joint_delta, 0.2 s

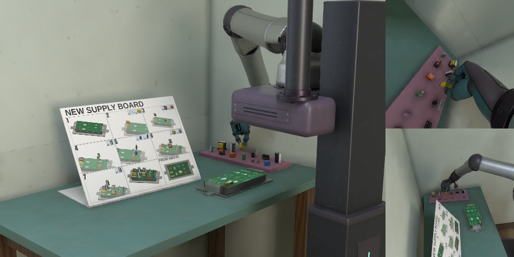R joints 15 81 -35 68 -70 -36 61, 633 -327 67, 3 -20 -98, 99 13 0, 1, tips 15 35 124, 16 57 126, 7 44 69, -10 40 61, -21 40 56. Torso joints 865. Base. Camera -822 1010 513, 78 -59 -20, -60 -80 0

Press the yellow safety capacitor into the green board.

R419421499700630479355499t501506498i501495498m500500500r500500500l501499500 T501 B500500500
